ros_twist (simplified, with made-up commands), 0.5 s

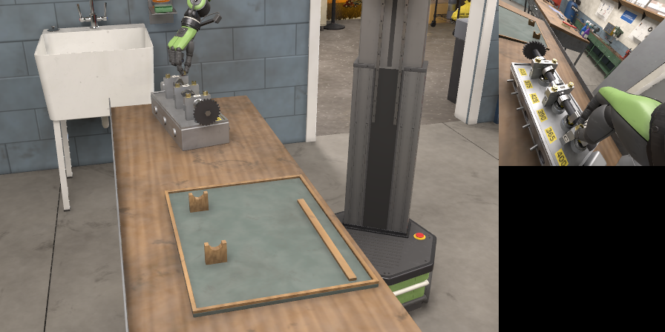R 386 -616 1019, 1 0 -100, 95 -31 1, 1, tips 14 36 125, 17 59 125, 7 45 70, -11 41 61. Base. Camera 2096 211 1562, -85 -30 -43, -33 94 -1

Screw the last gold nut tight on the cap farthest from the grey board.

twist: {linear: {x: 0.000, y: 0.000, z: 0.000}, angular: {x: 0.00, y: 0.00, z: 0.00}}
gripper: {position: 0.007}
thumb: {thumb_x: -0.012, thumb_y: -0.026, thumb_z: 0.006}
index: {index_x: 0.003, index_y: 0.025, index_z: 0.006}
middle: {middle_x: 0.000, middle_y: 0.000, middle_z: 0.000}
ring: {ring_x: 0.000, ring_y: 0.000, ring_z: 0.000}
cmd_vel: {linear: {x: 0.000, y: 0.000}, angular: {z: 0.000}}
